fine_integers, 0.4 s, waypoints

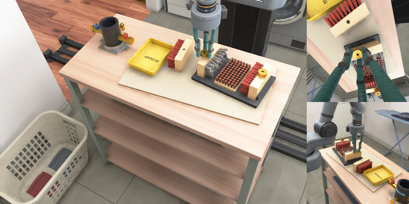R 445 8 114, 1 -1 -100, -96 -27 -1, 31. Base. Camera 1274 371 961, -49 -38 -78, -50 86 -10
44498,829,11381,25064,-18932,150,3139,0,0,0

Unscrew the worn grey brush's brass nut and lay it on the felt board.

44502,863,11370,25057,-18901,118,2295,-2,-24,1
